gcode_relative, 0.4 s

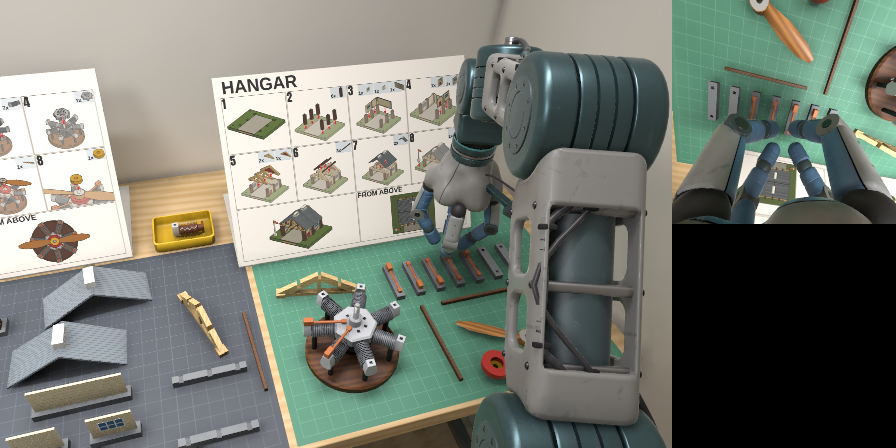R 555 -348 83, -1 1 -100, 64 77 0, 23, tips 0 -21 158, 21 0 158, 0 21 158, -21 0 157. Base. Camera 73 101 688, 65 -33 -68, -42 -91 5

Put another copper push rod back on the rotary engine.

G91 G1 X10.2 Y-49.5 Z-32.2 A0.1 B0.3 C-11.4 S23.1
